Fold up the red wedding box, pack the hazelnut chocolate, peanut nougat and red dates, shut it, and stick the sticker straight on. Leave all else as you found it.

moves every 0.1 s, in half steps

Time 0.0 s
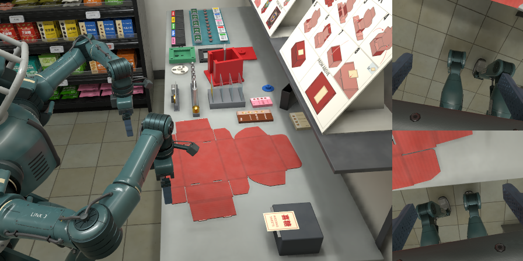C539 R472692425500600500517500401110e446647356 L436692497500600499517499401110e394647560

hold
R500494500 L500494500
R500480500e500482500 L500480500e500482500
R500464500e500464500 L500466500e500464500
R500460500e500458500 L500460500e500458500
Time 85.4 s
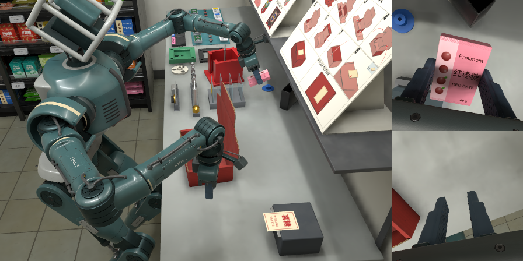C539 R503693419500600500483500402026e443649376 L556686561539592505502504400054e477644608

L419426468496496527500
L406440474492494534500
L399448478489492538500e492472503
L401456481490490540500
L412462484495490539500
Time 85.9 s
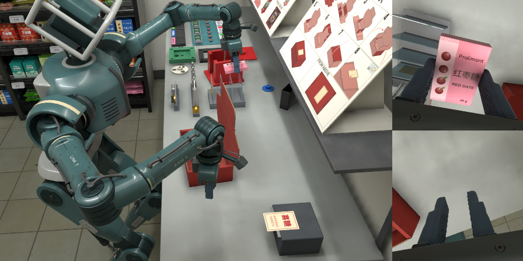C539 R503694419500600500483500402026e443648376 L530671556508600500509500400054e475636609

L447478489499496527500
L481492496
hold
L500500500498500501500
hold
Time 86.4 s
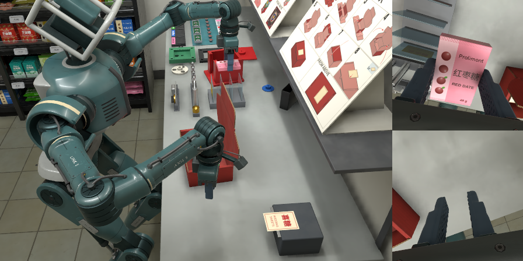C539 R503694419500600500483500402026e443648376 L525669555500600500510500401054e475636608

B498497503
B494492510
B490485518
B486479526
L499498498 B482474532
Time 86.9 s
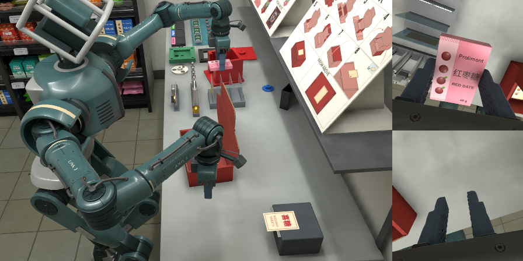C539 R502694420500600500489500401026e445648373 L516669557500600500516500401054e465636606

B480470536
B478466540
B477465542
B477465542
B478467540
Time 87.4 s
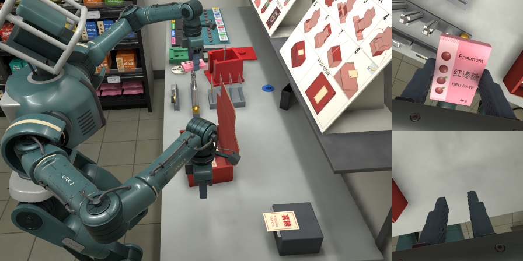C539 R498694420500600500503500400026e449648365 L493669557500600500530500405054e433636599

B479469538
B481472535
B484476529
B488481522
B492488515
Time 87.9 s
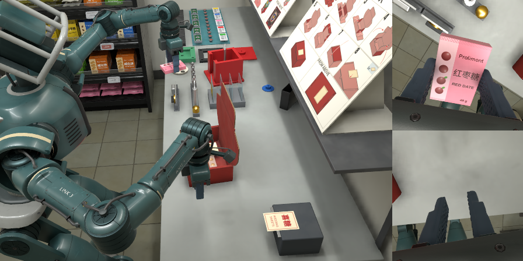C539 R495694419500600500516500401026e453648359 L472669555500600500542500409054e409636589

B496495507
hold
hold
hold
hold
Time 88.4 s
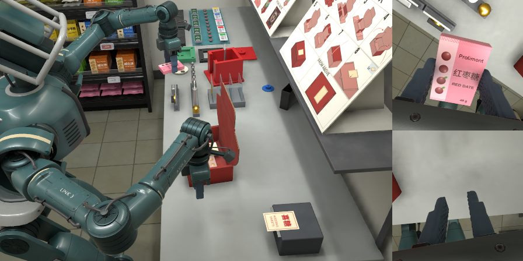C539 R495694420500600500516500401026e453648359 L471669555500600500542500409054e407636588

L515512464498504497500
L528526426497508492500
L537532404498510494500
L540530397497510495500
L542530393498510497500e569494452
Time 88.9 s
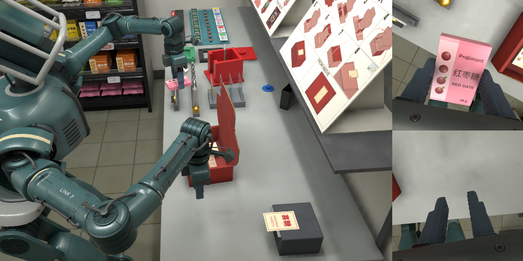C539 R495694420500600500516500401026e453648359 L479676533504600498535496406054e418636582

L542530393500510500500e571494444
L542528390500510500500e574496431
L542528390500510500500e569502427
L541528391501510502500e567504420
L541530391501510502500e565506409
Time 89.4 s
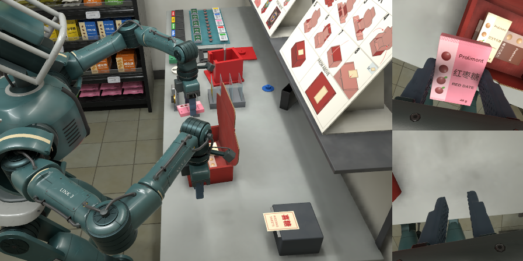C539 R495694420500600500516500401026e453648359 L489684505502600498527498404054e437636563

L541530391501510502500
L542532393501512502500
L541536396503512501500
L537542404503510501500
L526550430500506500500
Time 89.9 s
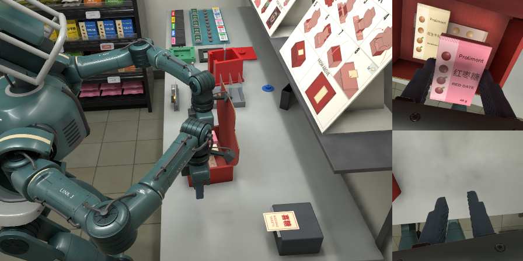C539 R495694420500600500516500401026e453648359 L500695474500600500516500401054e450641534

L518552462500504500500e511526455
L509534484e504512478
L502512496
hold
hold
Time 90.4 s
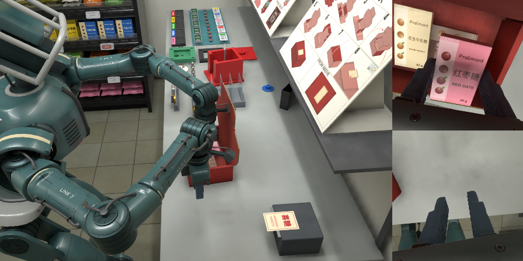C539 R495694420500600500516500401026e453648359 L501701471500600500515500401054e451644527

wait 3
L501498502
hold
hold
L500500500
hold
L500518500
L500550500
L500566500
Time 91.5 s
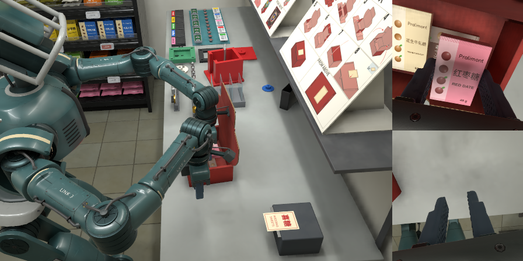C539 R495694420500600500516500401026e453648359 L501706471500600500515500401054e452647528

L500564500
L500550500
L500538500
L500524500
hold
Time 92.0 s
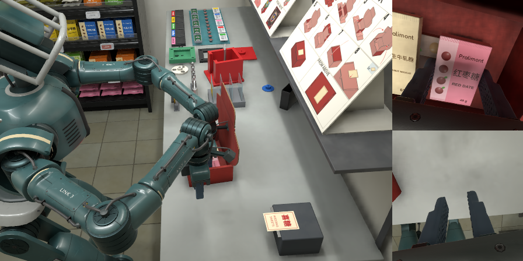C539 R495694420500600500516500401026e453648359 L501718471500600500515500401054e452654527

hold
hold
R518474517521530506500 L500502500500500500511
R536448536542560513504 L500500500
R542438542548568521500 L500486500e502484499
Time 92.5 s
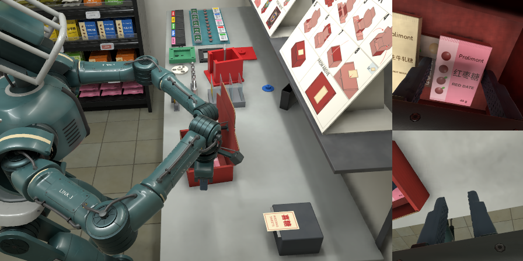C539 R499688424497599516494515401027e453648359 L501719471500600500515500401065e452654527

R542438542547568527500 L500468500
R542436542545566532500 L502446499
R542438542544564538500 L500430500
R542440542543558543500 L500424500
R543438543542554549500e514502524 L496422505499502498500
